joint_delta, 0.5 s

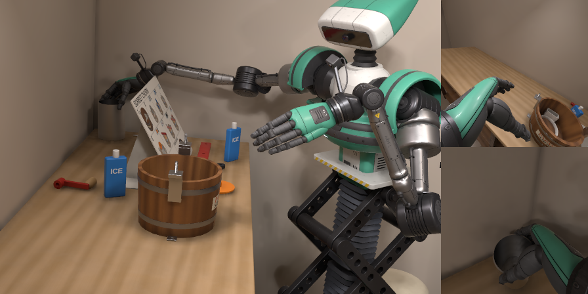R joints 43 69 -15 47 62 -44 52, 545 -757 131, 58 18 -79, 29 -96 0, 95, tips 16 -7 124, 22 103 125, 3 102 125, -13 99 121, -27 95 107. L joints 27 36 17 131 54 -88 63, 489 251 303, 36 -68 -63, -90 -42 -7, 96, tips 15 12 123, 21 -106 124, 4 -106 125, -13 -107 122, -28 -104 102. Torso joints 259. Base. Camera 1179 1309 645, -45 -84 -29, -89 45 8

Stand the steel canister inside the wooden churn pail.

R506552480641481427607478t500561495i498464503m502474499r502488501l500500500 L500500500499501500499500 B500500500
